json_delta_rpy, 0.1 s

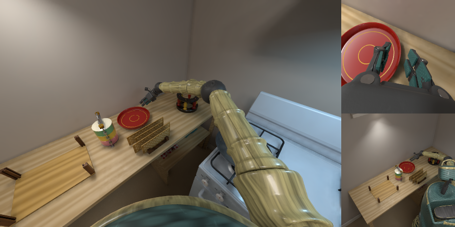R 1025 108 101, 22 65 -73, 76 -58 -29, 46. Base. Head -8 40. Camera 135 -11 699, 76 -11 -64, -14 -99 0

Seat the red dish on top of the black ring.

{"arm": {"position": {"x": -0.3, "y": 0.9, "z": -0.5}}}
